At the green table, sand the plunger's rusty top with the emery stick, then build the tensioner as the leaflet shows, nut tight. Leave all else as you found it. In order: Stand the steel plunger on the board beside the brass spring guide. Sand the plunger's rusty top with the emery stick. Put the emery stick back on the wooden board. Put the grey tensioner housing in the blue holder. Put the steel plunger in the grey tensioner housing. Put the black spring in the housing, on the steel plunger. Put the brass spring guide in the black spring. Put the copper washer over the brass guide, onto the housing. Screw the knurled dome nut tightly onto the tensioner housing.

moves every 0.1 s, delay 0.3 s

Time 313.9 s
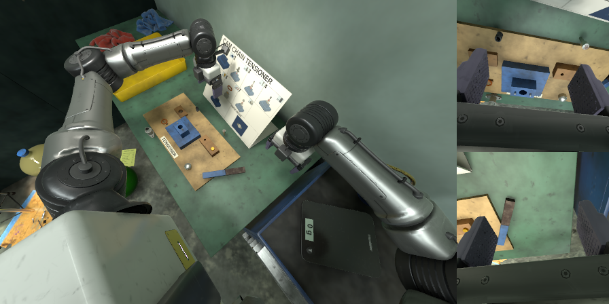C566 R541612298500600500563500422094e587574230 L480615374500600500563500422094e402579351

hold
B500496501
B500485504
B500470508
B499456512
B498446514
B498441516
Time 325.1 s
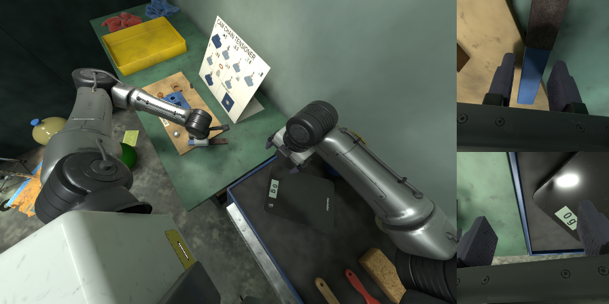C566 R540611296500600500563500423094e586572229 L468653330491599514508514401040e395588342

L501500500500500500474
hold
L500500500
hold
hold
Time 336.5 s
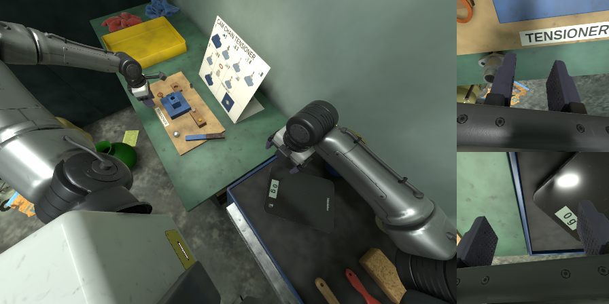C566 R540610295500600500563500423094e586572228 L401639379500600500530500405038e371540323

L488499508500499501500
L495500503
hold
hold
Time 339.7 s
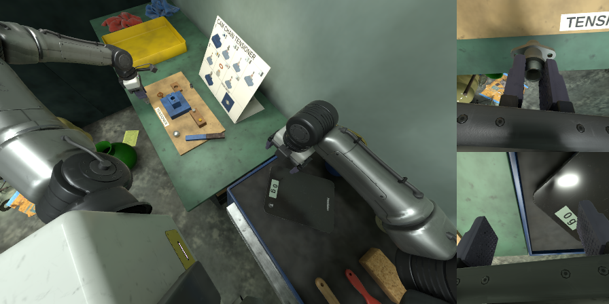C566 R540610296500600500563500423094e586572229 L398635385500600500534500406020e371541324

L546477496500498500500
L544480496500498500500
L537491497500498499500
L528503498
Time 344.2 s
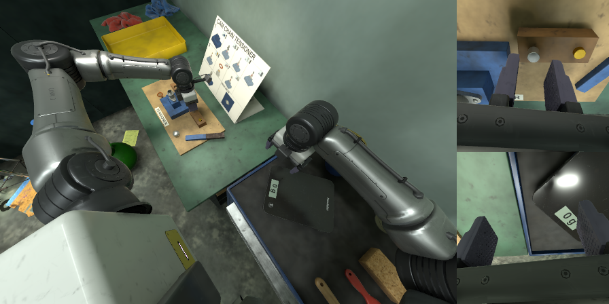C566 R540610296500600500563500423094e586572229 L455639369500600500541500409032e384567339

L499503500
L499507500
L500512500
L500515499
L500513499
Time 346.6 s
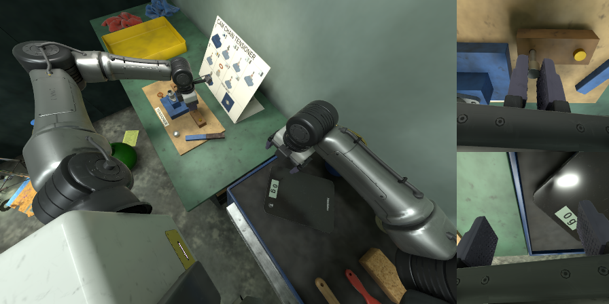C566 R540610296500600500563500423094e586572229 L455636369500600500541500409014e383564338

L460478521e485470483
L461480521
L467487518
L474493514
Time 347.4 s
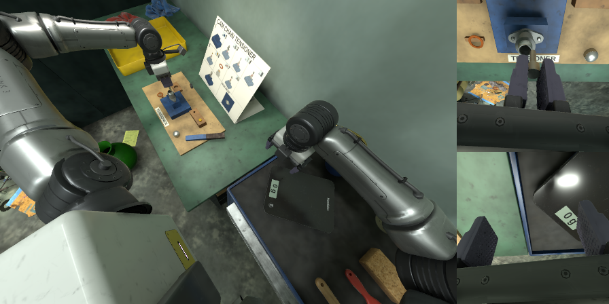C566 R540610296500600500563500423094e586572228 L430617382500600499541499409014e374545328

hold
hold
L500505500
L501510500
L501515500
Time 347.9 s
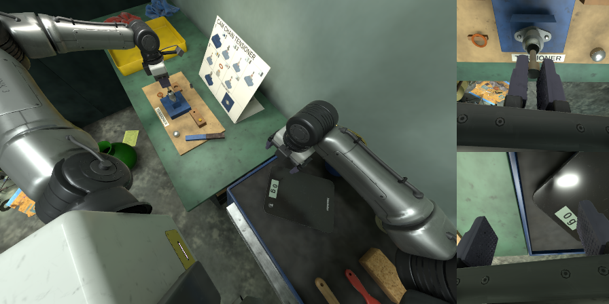C566 R540610296500600500563500423094e586572229 L430619382500600500541500409014e374545329

L500517500
L499514500
L500509500
L501506501
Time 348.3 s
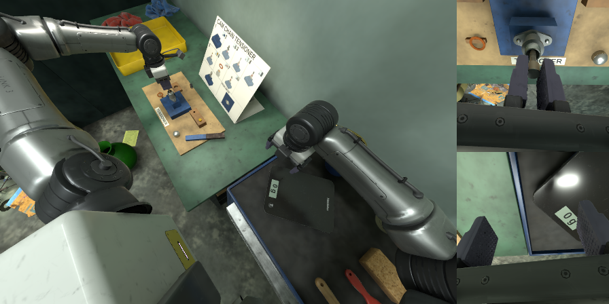C566 R540610296500600500563500423094e586572229 L430624382500600500541500409014e375547330

L500505500
L500503500
hold
L500500500
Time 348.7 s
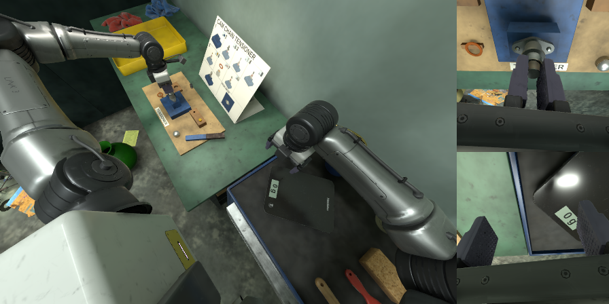C566 R540610296500600500563500423094e586572229 L430628382500600500541500409014e376549331

hold
L500500500500500500512
hold
hold
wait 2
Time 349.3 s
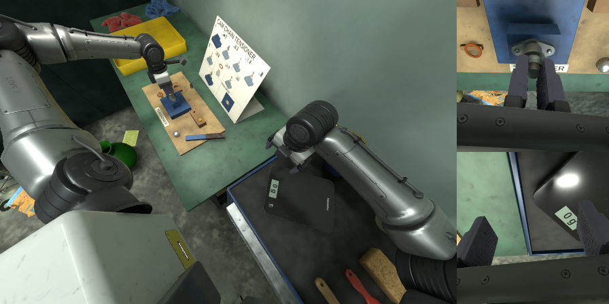C566 R540610296500600500563500423094e586572229 L430628382500600500541500409014e376549331

hold
hold
hold
L500496500
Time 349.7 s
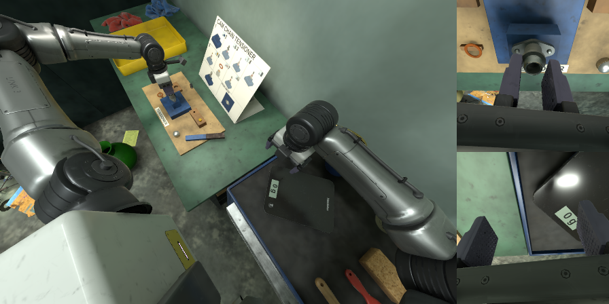C566 R540610296500600500563500423094e586572229 L430628382500600500541500409026e376549331

L500491501
L503487508
L508488516500500500504
L514501526
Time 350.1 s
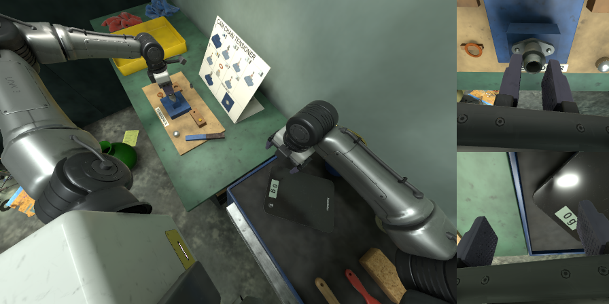C566 R540610295500600500563500423094e586572229 L430627382500600500541500409026e376548330

L518514534
L520522538
L520523539
L520524539501500500500
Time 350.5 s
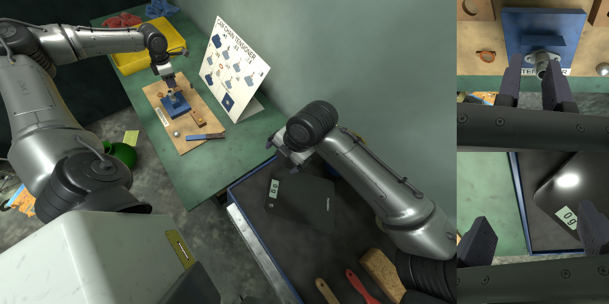C566 R540611296500600500563500423094e586572229 L435626393500600499541499409027e380559336

L519523537
L515522530
L511520521
L506516512
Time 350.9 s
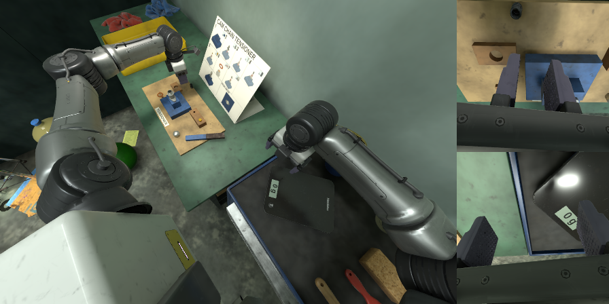C566 R540610296500600500563500423094e586572229 L443636409501600499541499409030e395581344

L502511505
L500506501
hold
hold
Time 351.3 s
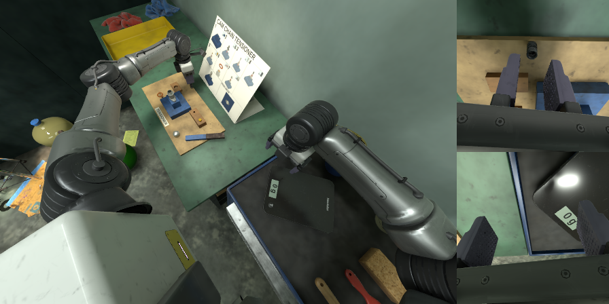C566 R540610296500600500563500423094e586572229 L446643415500600500541500409030e403588346

hold
L500504500
L499508500
L499512500
L500514500500499500500
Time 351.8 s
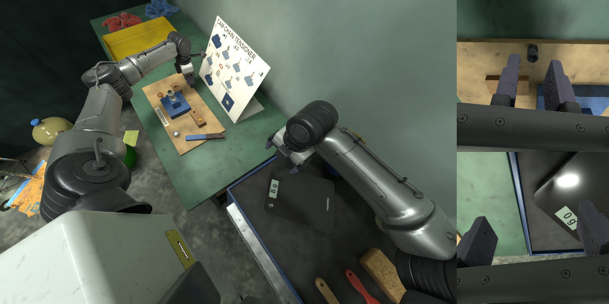C566 R540610296500600500563500423094e586572229 L446644415500600500541500409030e403588346

L501513500
L500509500
L500505500
hold
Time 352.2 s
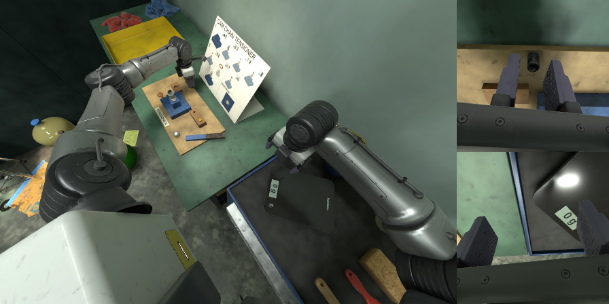C566 R540610295500600500563500423094e586572229 L446649415500600500542500409030e404590346

L500500500
L500499500500500500480
hold
L500500500
hold
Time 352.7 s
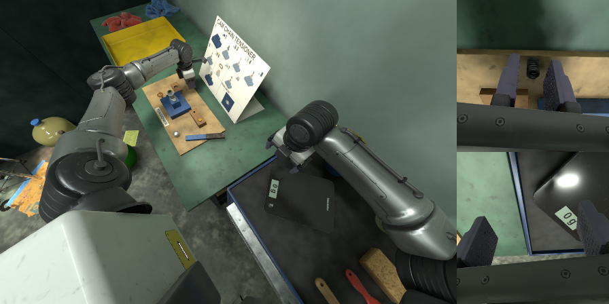C566 R540610296500600500563500423094e586572229 L446651415500600500542500409030e404591346

hold
hold
hold
hold
hold
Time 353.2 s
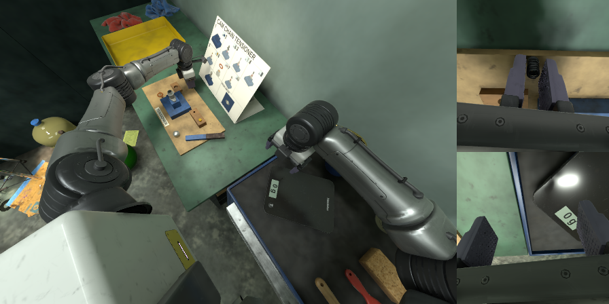C566 R540610296500600500563500423094e586572229 L446651415500600500542500409014e404591346

hold
L500495500
L499489499e496491501
L498480497
L496472492
L491467482500499500500
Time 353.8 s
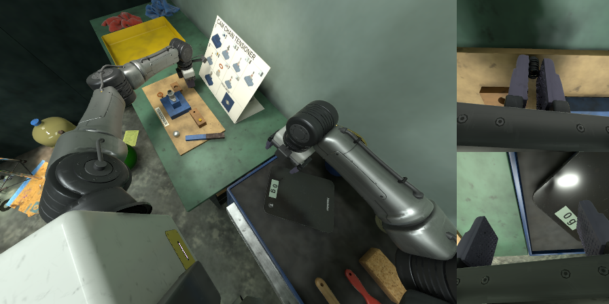C566 R540610295500600500563500423094e586572229 L446648415500600500542500409013e404589346

L485466472500498500500
L481469464499497500500
L480473459499497500500
L480475458499497500500
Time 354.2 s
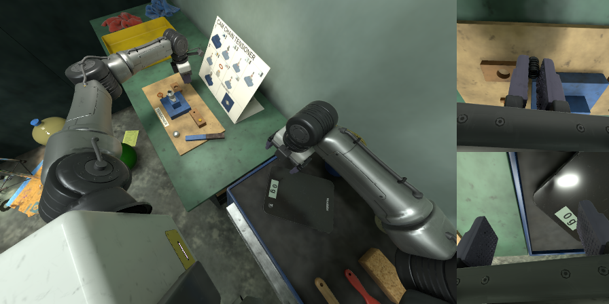C566 R540611295500600500563500423094e586572228 L442636408500600501543501410013e392579343

L480477459499497500500
L482483464499497499500
L486490472499497499500e486469482
L492500483
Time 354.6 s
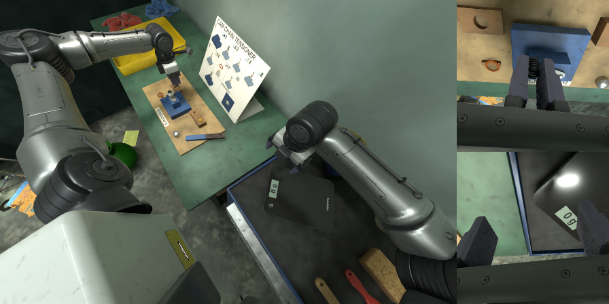C566 R540611296500600500563500423094e586572228 L434624390499600501547501412013e379555335

L497506493
L499506498
hold
hold
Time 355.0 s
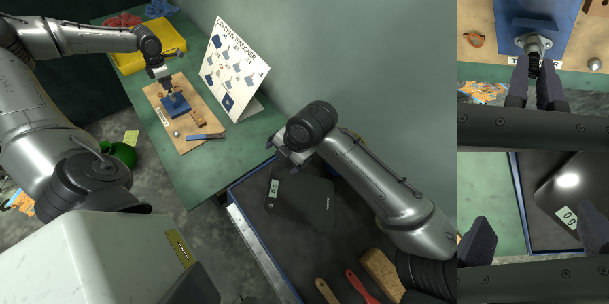C566 R540611295500600500563500423094e586572229 L430623382500600500549500413013e375546330

hold
L500502501
L500504501
L500506500
L500506500
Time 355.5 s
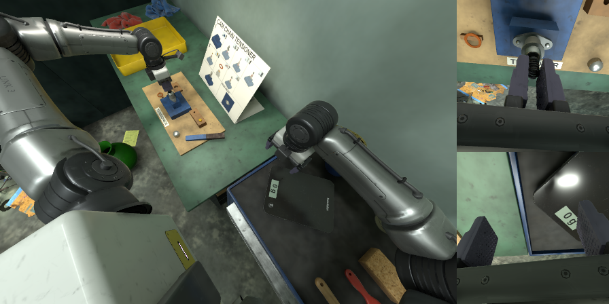C566 R540611296500600500563500423094e586572229 L430624382500600500549500413013e375547330

L500506500
L500506500
L500505500
L500504500
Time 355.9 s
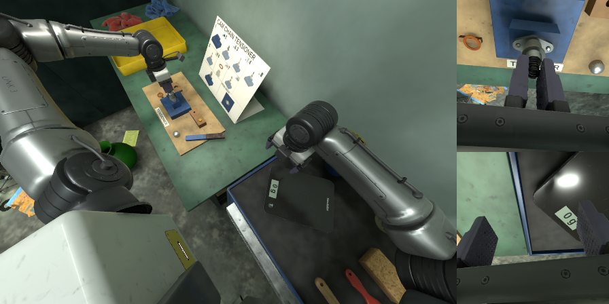C566 R540611295500600500563500423094e586572229 L430626382500600500549500413013e376548330

L500503500
hold
hold
hold
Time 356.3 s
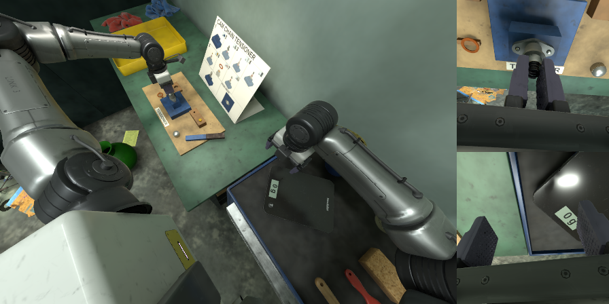C566 R540611296500600500563500423094e586572229 L430628382500600500549500413013e376548331

L500499500500500500512
hold
hold
hold
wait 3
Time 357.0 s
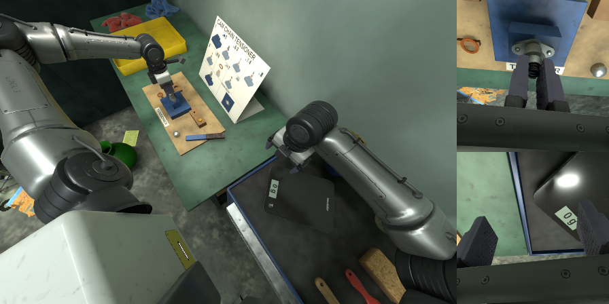C566 R540611296500600500563500423094e586572229 L430629382500600500549500413021e376548331

hold
L500496500
L502491499
L508488494500497500500
L515489488500493500505
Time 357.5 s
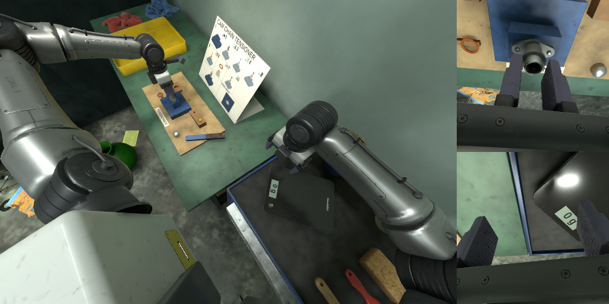C566 R540611295500600500563500423094e586572229 L430628382500600500549500413025e376548331

L525501481500489500500
L533515475500486500500
L536522472500484500500
L537523472500483500500
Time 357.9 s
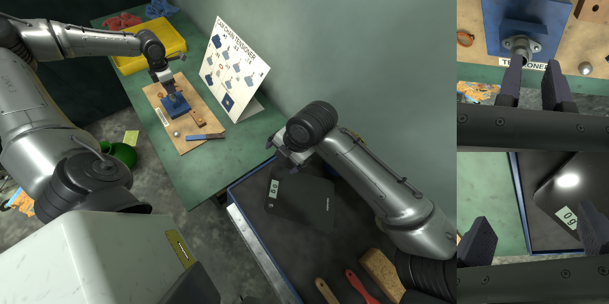C566 R540611296500600500563500423094e586572228 L436625377500600500558500418025e376548331

L536522472500484500500
L535521473500484500500
L530518477500486500500
L525515481500489500500
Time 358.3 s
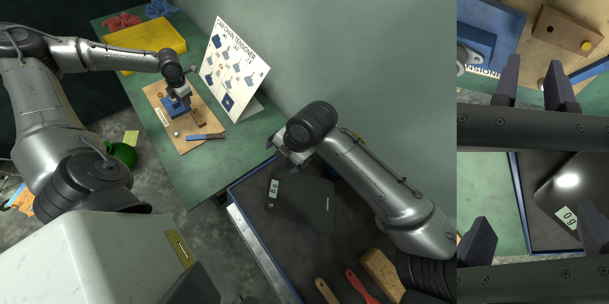C566 R540611296500600500563500423094e586572229 L452634366500600500575500434030e381560337

L516510487500493500500
L510506493500495499500
L504503497
hold
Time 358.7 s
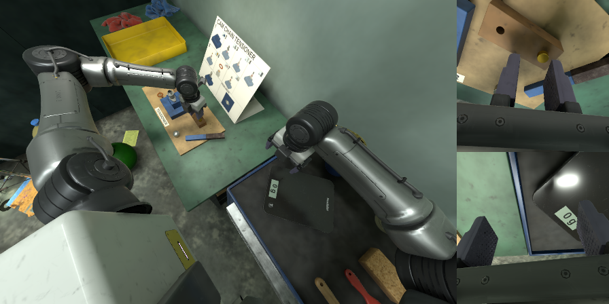C566 R540611295500600500563500423094e586572229 L463641357499600501585501448030e386572340

L500500500
hold
L500500500
L500503500
L500506500499500501500
L500510500
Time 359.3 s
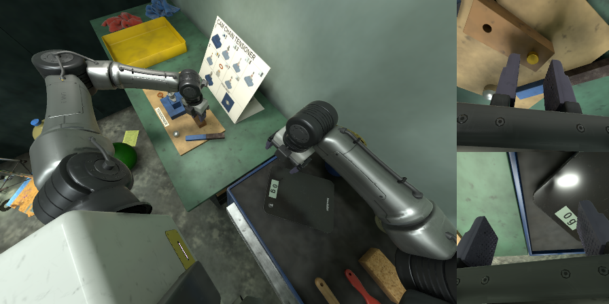C566 R540611296500600500563500423094e586572229 L464641357500600501586500449030e387573340

L500513500
L500512500
L500508499
hold
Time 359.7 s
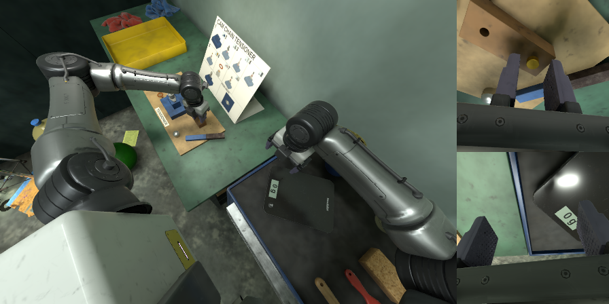C566 R540611296500600500563500423094e586572229 L464645357500600500586500449030e387576341

hold
L500500500500500500480
hold
hold
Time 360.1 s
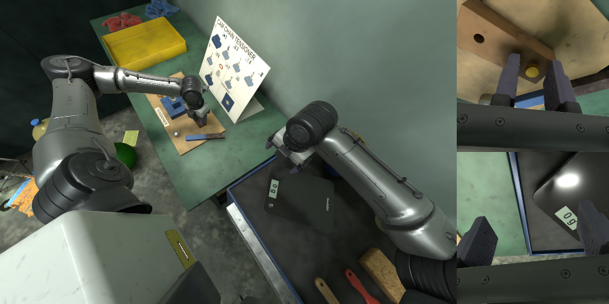C566 R540611296500600500563500423094e586572229 L464648356499600500586500449030e388577341

hold
hold
hold
hold
hold
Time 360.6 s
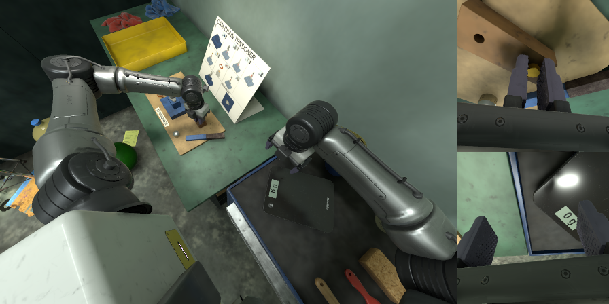C566 R540611296500600500563500423094e586572229 L464648356499600500586500449014e388577341

L500496500
L500490500
L500481501
L498473502
L491468507500497500500
L482467514500492500500
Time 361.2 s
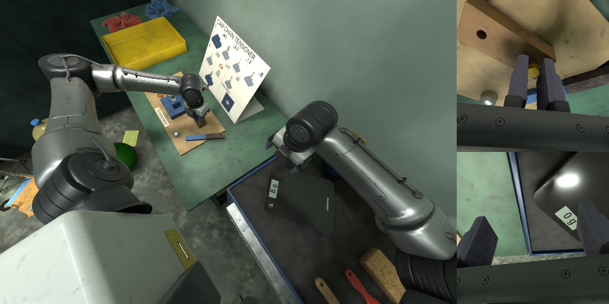C566 R540611295500600500563500423094e586572229 L464643356500600500586500449014e387575341

L472474522500487500500
L465481527500485500500
L462485529500483500500
L462485529500483500500
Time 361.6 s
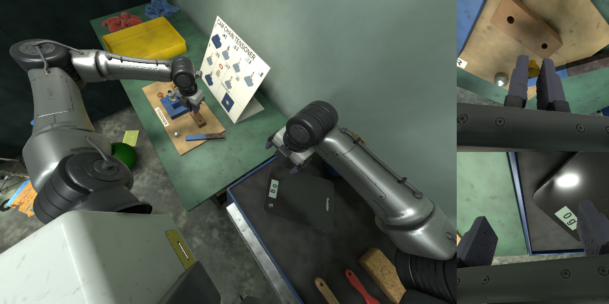C566 R540611296500600500563500423094e586572229 L457630362500600500591500459014e382563338

L463485529500483500500e489479487
L464487528501484500500e492483489
L470492523501487500500
L477498518500490501500
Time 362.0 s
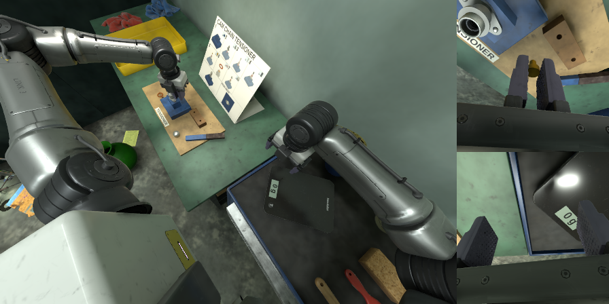C566 R540611296500600500563500423094e586572228 L442625373500600500598500480014e378551333

L487505510500494501500
L495508504
L499506500
hold
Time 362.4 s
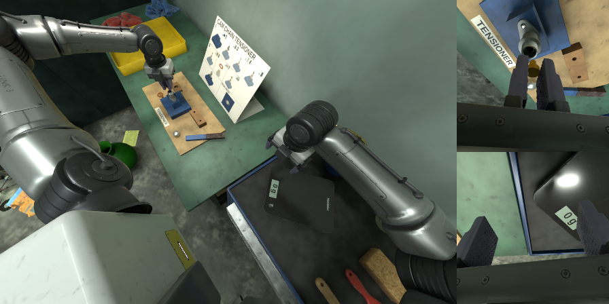C566 R540610296500600500563500423094e586572228 L430622382500600500600500498014e375546330

hold
hold
L501503500500500499500
L501506500
L501508500
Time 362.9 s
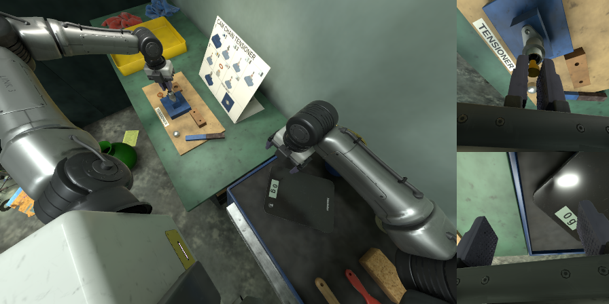C566 R540611296500600500563500423094e586572229 L430624382499600500600501499014e376546330

L500509500
L500507500
L500505500
hold
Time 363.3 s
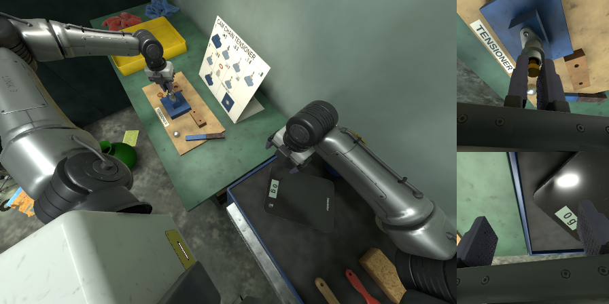C566 R540611296500600500563500423094e586572229 L430626382500600500600500499014e376548331

hold
hold
L500500500500500500512
hold
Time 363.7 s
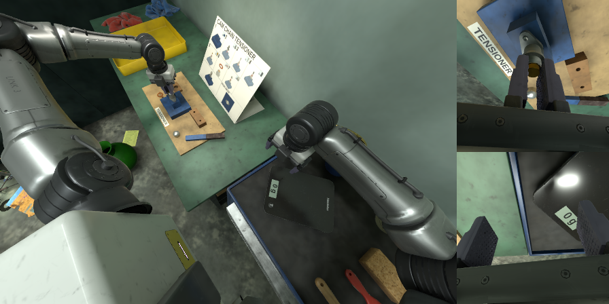C566 R540611296500600500563500423094e586572229 L430628382500600500600500499014e376548331

hold
hold
hold
hold
hold
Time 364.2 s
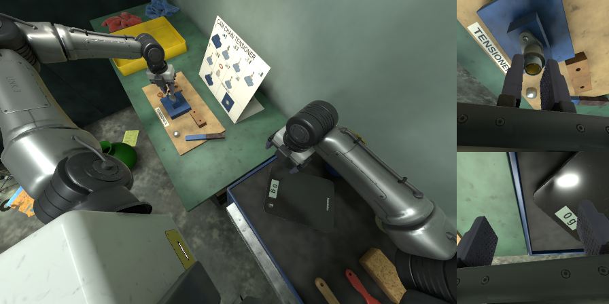C566 R540611296500600500563500423094e586572229 L430628382500600500600500499026e376548331

hold
L500496500
L500491501
L496484503500498500500
L491481506500495500518
L483493513500491500500
L475511519500487500500
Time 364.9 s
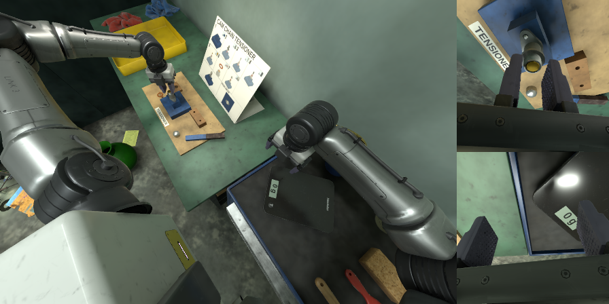C566 R540611296500600500563500423094e586572229 L430626382500600500600500499026e376547330

L471525521499484500500
L470530522500484500500
L470531522500484500500
L472529521500485500500
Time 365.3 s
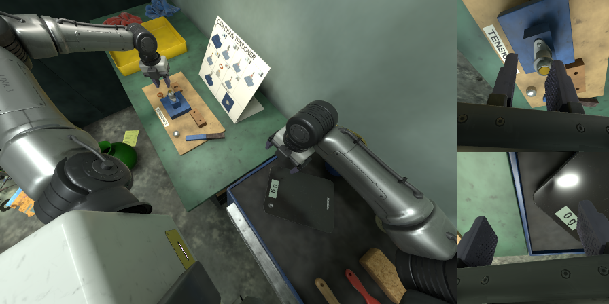C566 R540611296500600500563500423094e586572228 L422626388500600500599500514043e376547330

L478527516501489501500
L485524511501493501500
L493518505500496500500
L498511502
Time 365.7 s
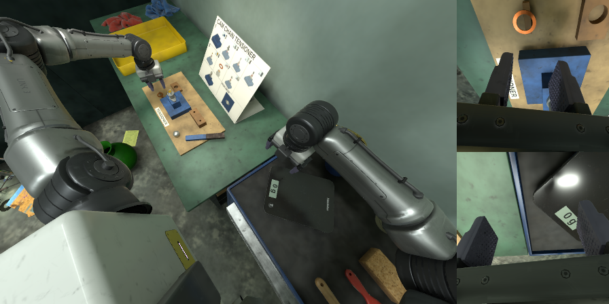C566 R540611296500600500563500423094e586572229 L409638398501600499593500537044e378554333

L499505501
hold
L500500500
hold
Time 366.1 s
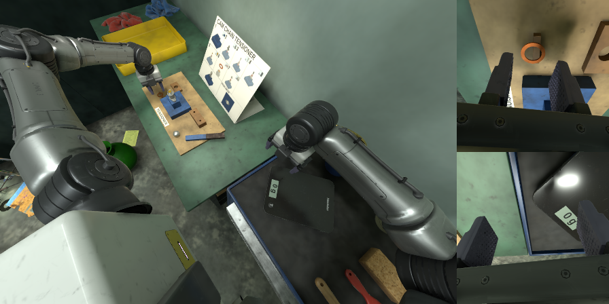C566 R540611296500600500563500423094e586572229 L406645400500600499591500541044e379558335

hold
L500503500
L501508500
L501513500
L501516500
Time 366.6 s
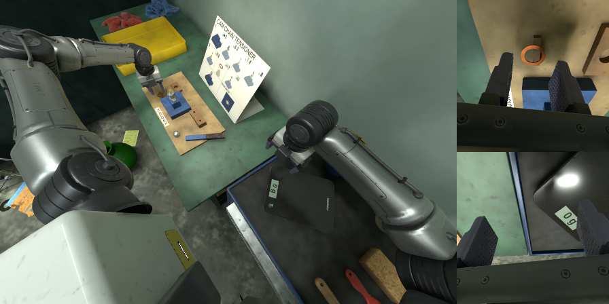C566 R540611296500600500563500423094e586572229 L406646400500600500591500541044e379558335

L500514500
L500510500
L500505500
hold
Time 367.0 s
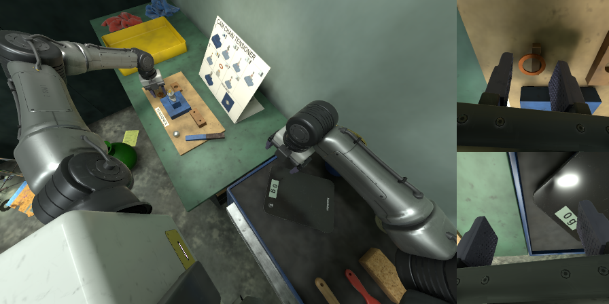C566 R540611296500600500563500423094e586572229 L407651400500600499591500541044e380561336

hold
L500500500501500500483
hold
hold
hold
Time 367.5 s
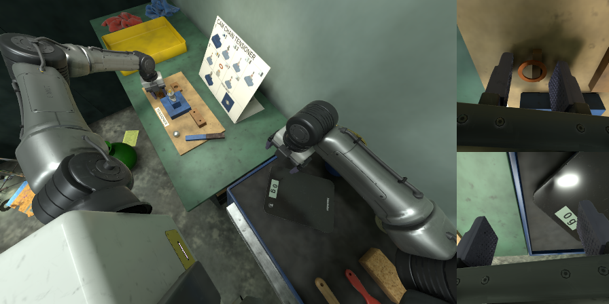C566 R540611296500600500563500423094e586572229 L407653400500600500591500541044e380563336

hold
hold
hold
hold
